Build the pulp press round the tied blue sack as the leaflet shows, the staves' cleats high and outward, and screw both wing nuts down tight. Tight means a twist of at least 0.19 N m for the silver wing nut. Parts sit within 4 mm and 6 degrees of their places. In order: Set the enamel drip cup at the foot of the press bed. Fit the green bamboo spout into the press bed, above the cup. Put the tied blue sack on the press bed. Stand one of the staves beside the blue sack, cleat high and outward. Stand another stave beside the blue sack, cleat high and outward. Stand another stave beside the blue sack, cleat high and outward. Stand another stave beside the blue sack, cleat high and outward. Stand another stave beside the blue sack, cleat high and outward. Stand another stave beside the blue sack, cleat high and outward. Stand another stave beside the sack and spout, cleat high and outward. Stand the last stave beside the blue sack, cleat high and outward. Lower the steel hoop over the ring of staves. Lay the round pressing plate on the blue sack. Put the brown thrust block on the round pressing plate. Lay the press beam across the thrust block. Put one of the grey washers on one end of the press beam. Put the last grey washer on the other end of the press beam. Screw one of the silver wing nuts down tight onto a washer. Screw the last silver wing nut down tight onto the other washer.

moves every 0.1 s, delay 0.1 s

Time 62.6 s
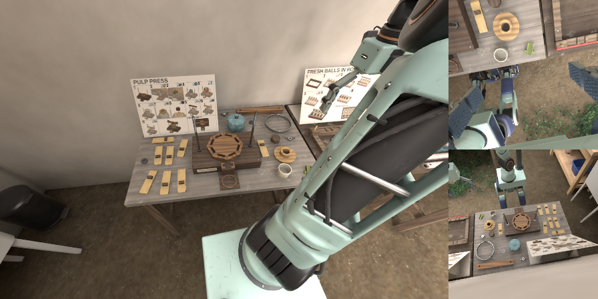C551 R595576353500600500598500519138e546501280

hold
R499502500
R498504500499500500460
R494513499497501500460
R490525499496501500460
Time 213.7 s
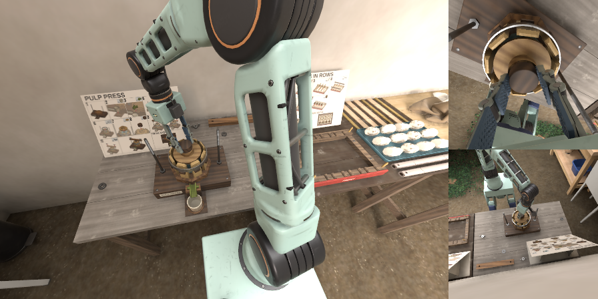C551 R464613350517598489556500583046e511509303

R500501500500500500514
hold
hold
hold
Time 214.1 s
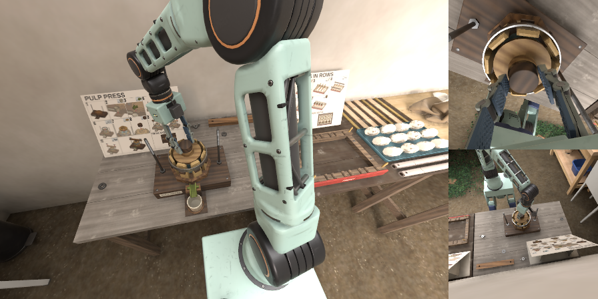C551 R464613349517598489556500583053e511509303

R500499500
R500496500
R500492500
R501485502500499501500
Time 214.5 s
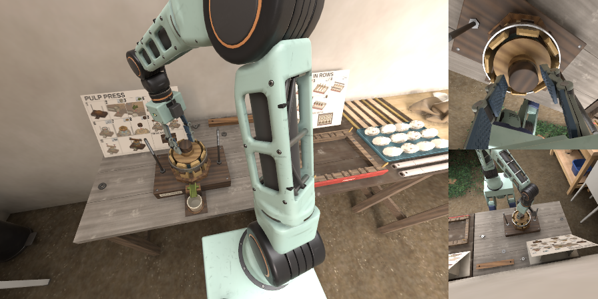C551 R464612349517598489556500583060e511509302

R503480505500499501494
R509478513500498502500
R514480523501495504500
R522486534501493506500
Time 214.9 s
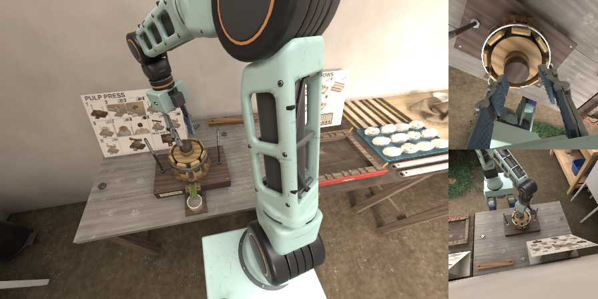C551 R466605352515598490554500584054e514507300

R527495543502491507500
R530505549503489506500
R531512550503487506500
R530516550504486505500e516512525
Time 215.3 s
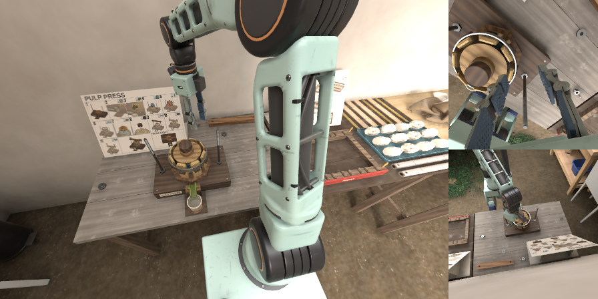C551 R478602372506600494540503592054e519508304

R530520551505486503500
R528521549505485502500
R527522549505485501500
R527523551506485500500
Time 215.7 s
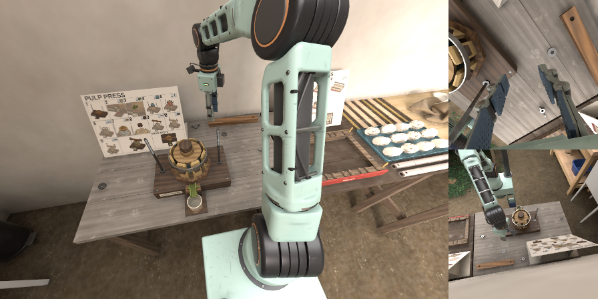C551 R491611394502600501519499598054e525515316

R527521551505486500500
R527519552505487500500
R527517552504488500500
R526517551504489500500
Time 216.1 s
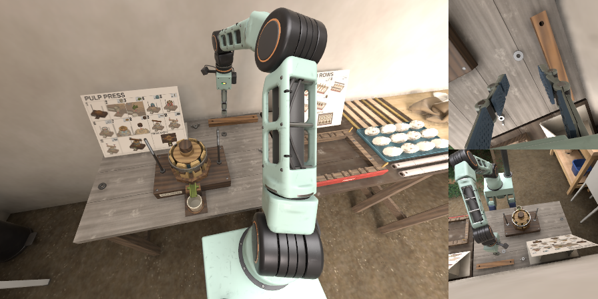C551 R502619414501600506501494600054e530526329

R524519548503491501500
R520520540502493501500
R515519530502495500500
R508515519502497500500
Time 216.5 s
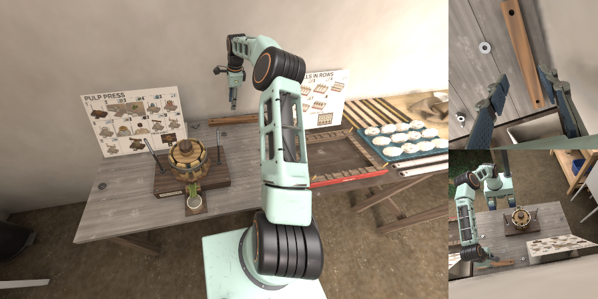C551 R513628435498600509486491599054e533545343

R503511510502498500500
R500505504
hold
hold
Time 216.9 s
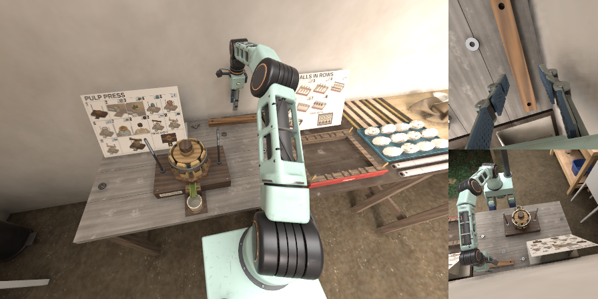C551 R515632439498599510483490598054e533552346

hold
R500504500
R500510499
R500519498500501500500
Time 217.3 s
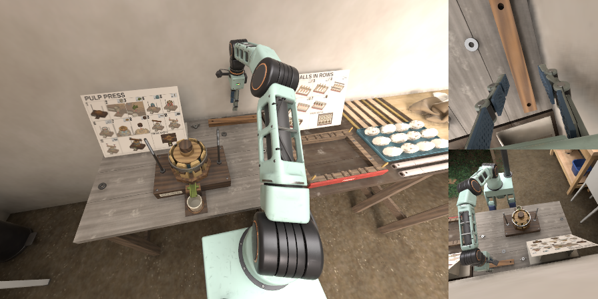C551 R515633439498599511483489598054e533552346

R500525498
R500529499
R500527499
R500521498
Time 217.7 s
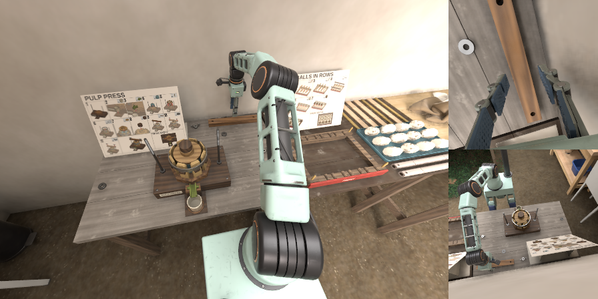C551 R515644439498599510484489598054e533554347

R501513499
R501506500
hold
hold
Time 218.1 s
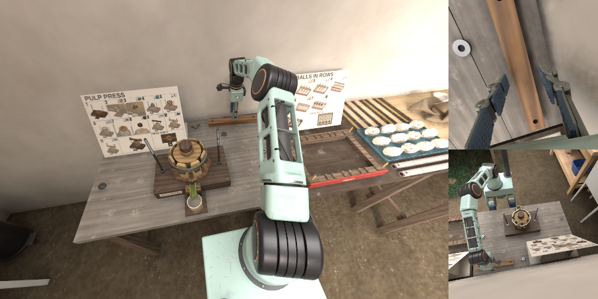C551 R515649438498599511484489598054e534556348

hold
R500503500
R500507500
R500514499
R500518499
R500518500
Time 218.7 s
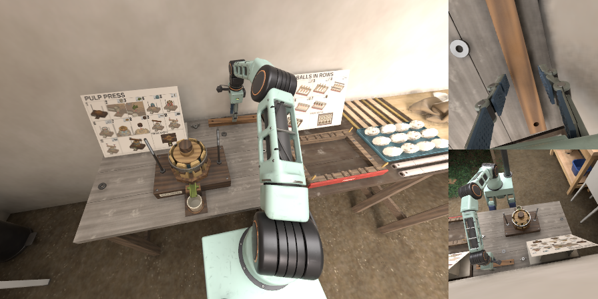C551 R515652438498599510484489598054e534557348

R500515500
R500511500
R499506500
hold
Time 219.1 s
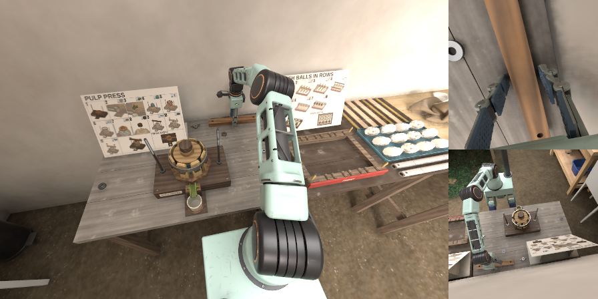C551 R515658438498599510484489598054e534560349

R500501500
R500500500500500500477
hold
hold
R500500500
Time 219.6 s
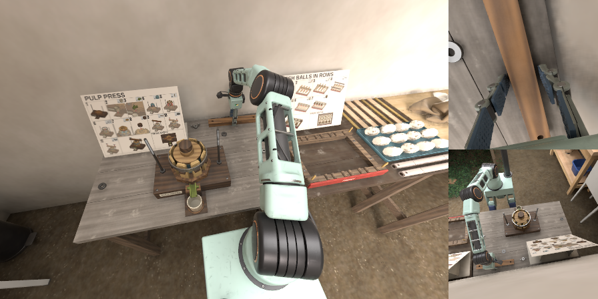C551 R515659438498599511484489598054e534560350

hold
hold
hold
hold
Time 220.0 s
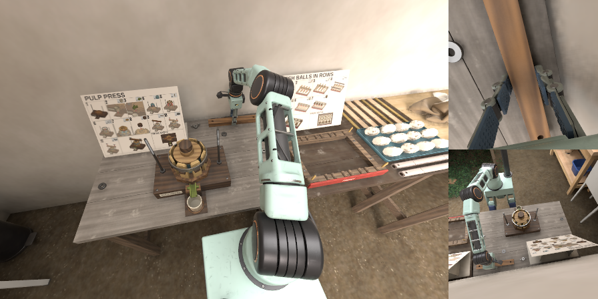C551 R515659438498599510484489598041e534560350

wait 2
R500497500
R500493500
R500485499501500500500
R499477496
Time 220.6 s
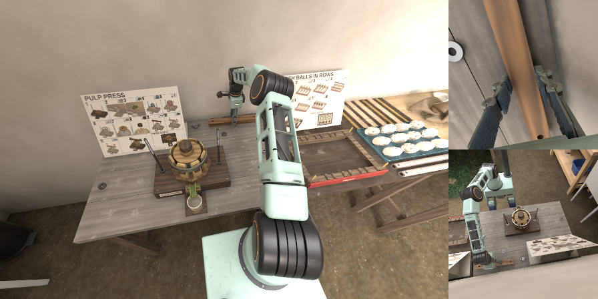C551 R515658438498599510484490598040e534560349

R497469488
R494465479499500499500
R490463468
R485463460
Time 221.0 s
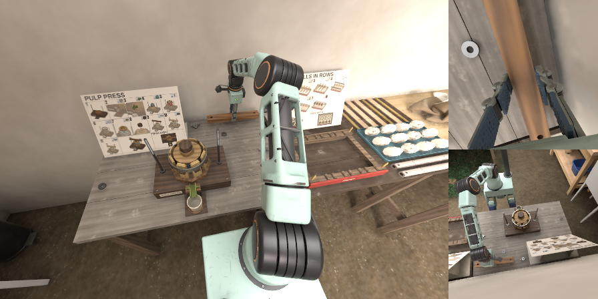C551 R514648434498599512484488598039e534548344

R483462455498499499500
R481462455
R477460456497499500500
R475459458496499500500
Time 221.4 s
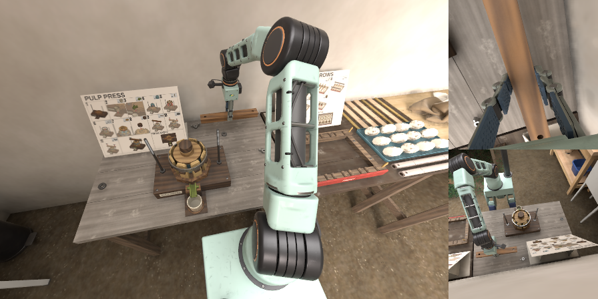C551 R506630415500599511483490598039e533528330

R474459460496499500500e496475472
R472460460497499500500
R472461459497499500500
R471463458497499501500
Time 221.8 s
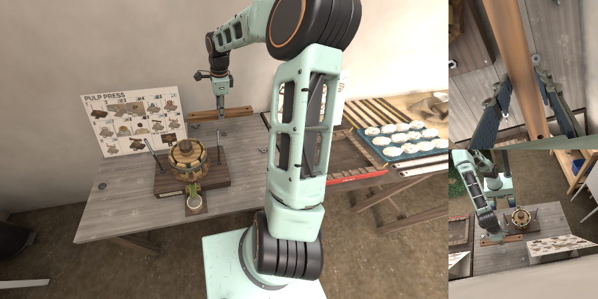C551 R495613397500600507482493598039e531515316

R471464457497499501500
R471464456
R471467456498500500500
R470470454
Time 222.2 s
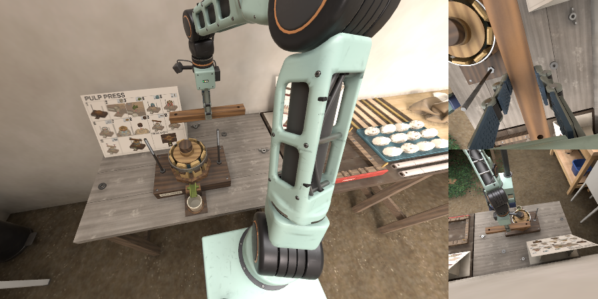C551 R483598379499600505481495598039e528506302

R471474454498500500500
R472479455
R476488462
R480498469
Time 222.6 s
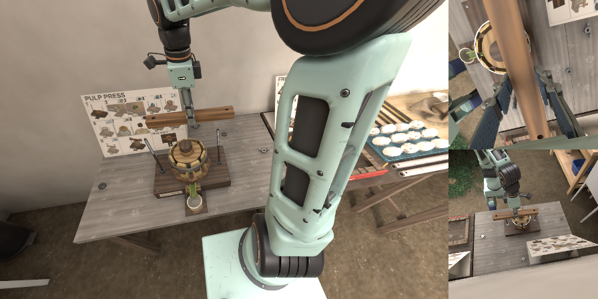C551 R471587359499600503481497598039e525501288

R487507480
R493512489
R498510496499500500500
R499507499
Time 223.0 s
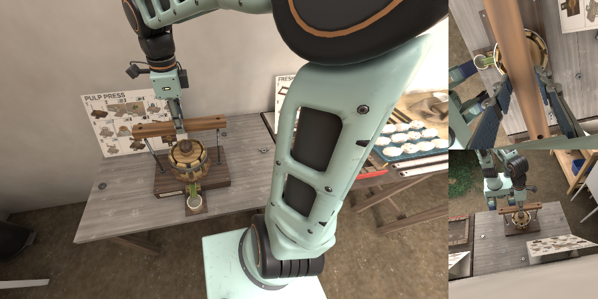C551 R465589349499600503481497598039e524500284

hold
R500500500
hold
hold
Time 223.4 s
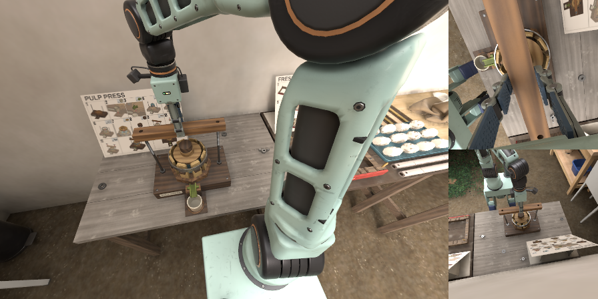C551 R465591349499600502481498598039e523501284

hold
R500501500
R500502500
R500504500500499500500
R500505500
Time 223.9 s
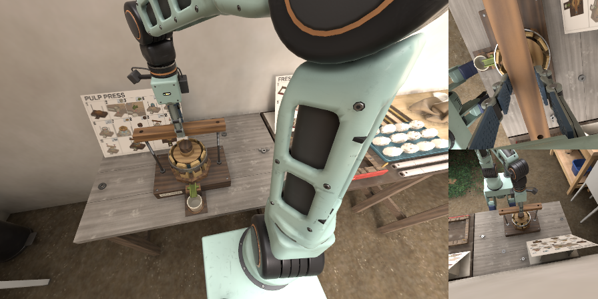C551 R465591349499600502481498598039e523501285

R500507500
R500509500
R500513499
R500515500
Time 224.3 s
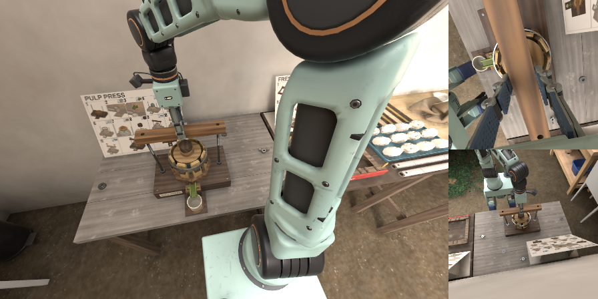C551 R465595349499600502480498598039e523501286

R500516500
R500516500
R500515500
R500514500
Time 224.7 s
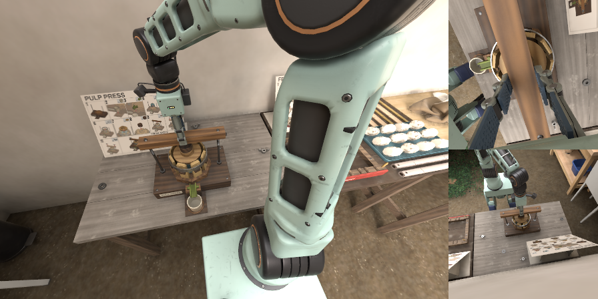C551 R465602349499600502480498598039e523502288

R500509500
R500505500
hold
R500502500500500500500
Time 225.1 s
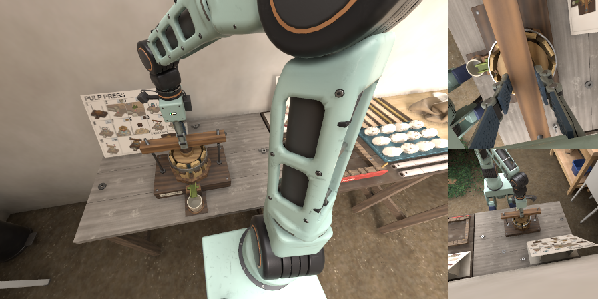C551 R464606349499600502480498598039e522502290

hold
hold
R500503500500500500514
R500503500500500500512
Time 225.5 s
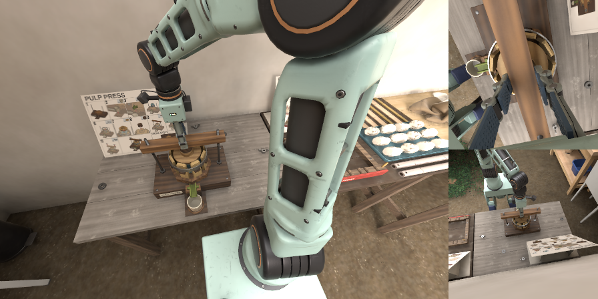C551 R464606349499600503480497598039e522502290

hold
hold
R500498500
R500495500
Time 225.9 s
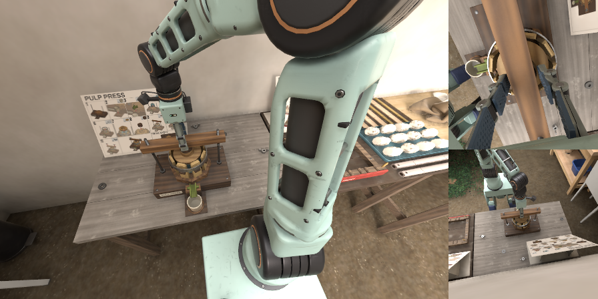C551 R465607349499600503480497598052e522502290

R499488500
R498481500
R493476499499501501496
R484473499499502502500
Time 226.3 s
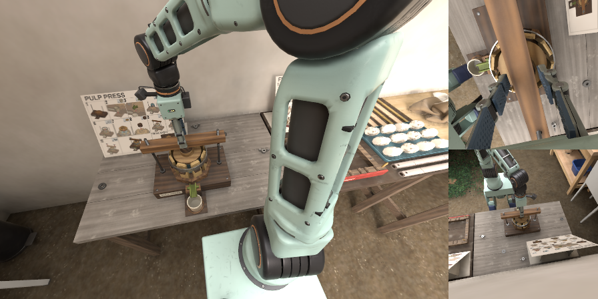C551 R464602349499600503480497598052e523502288

R473473498499504503500
R460477496498506504500
R450484495498507505500
R444492494498508506500
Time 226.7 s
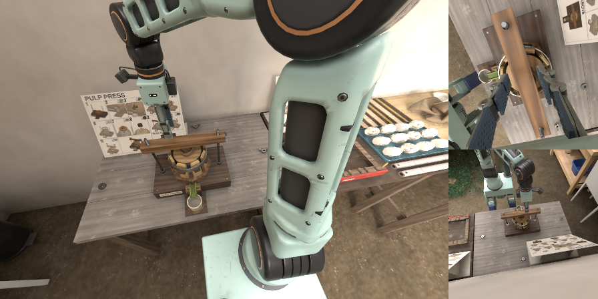C551 R455592348495600502485498599048e521502290

R442500493498510506500
R443509493499511506500
R444518492499511506500
R447525491499510505500
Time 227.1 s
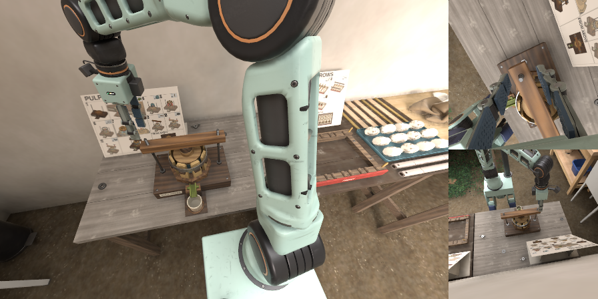C551 R431589345488599500498500600048e511507299

R451531491500509504500
R453537490501508503500
R454540489501507502500
R457541490501507501500
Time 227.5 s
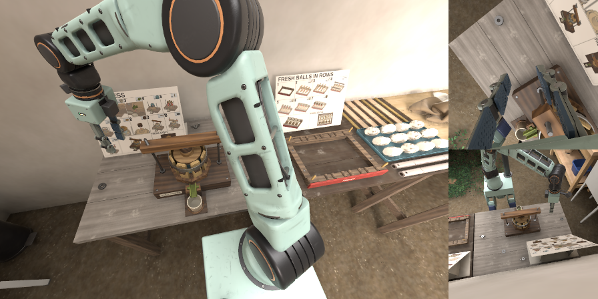C551 R409601341483598500513502599048e498515306

R457543490501507501500
R458543490501506501500
R460543491501505501500
R461545492501504500500
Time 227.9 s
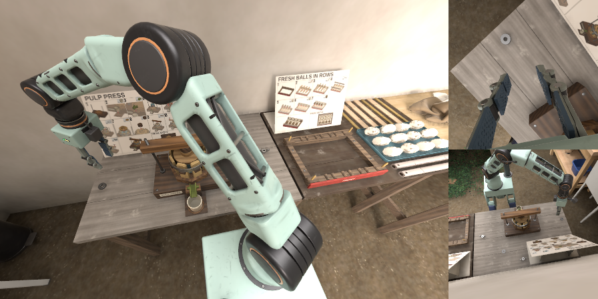C551 R388621336483598503524501597048e481527309

R464545493501504500500
R469544493501504501500
R475541494
R481536496501502501500
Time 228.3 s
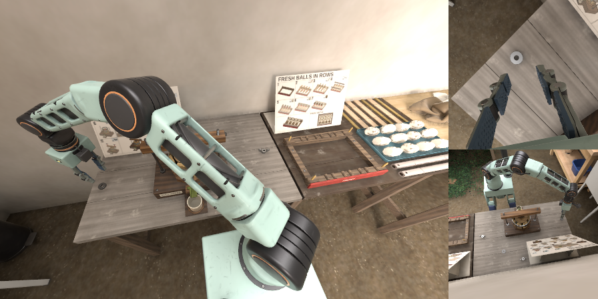C551 R372640332484599504531501595048e465544308

R488527499
R494518499
R497509500
hold
